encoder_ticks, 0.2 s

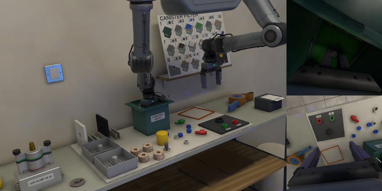R joints -41 5 -5 128 2 -86 5, 195 -230 238, 0 0 -100, 0 100 0, 94. L joints 9 1 -34 60 -12 -67 61, 381 57 66, 0 1 -100, -27 96 1, 23. Torso joints 733. Base. Camera -977 865 651, 84 -48 -27, -52 -85 -9
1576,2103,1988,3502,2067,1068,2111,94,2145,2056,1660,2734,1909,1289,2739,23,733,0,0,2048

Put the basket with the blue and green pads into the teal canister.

1576,2102,1988,3502,2067,1068,2110,94,2146,2055,1660,2730,1910,1291,2739,38,734,0,0,2048
